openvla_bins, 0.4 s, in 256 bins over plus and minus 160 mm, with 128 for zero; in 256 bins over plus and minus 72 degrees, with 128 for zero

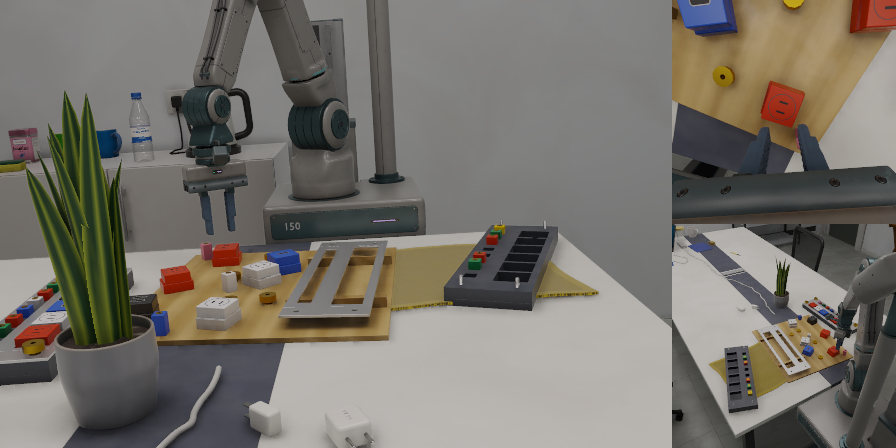R -218 4 1324, 7 97 22, -91 16 -39, 31. Base. Camera 355, -7 -97 -22

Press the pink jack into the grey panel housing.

107 135 140 128 123 127 71 128 128 128
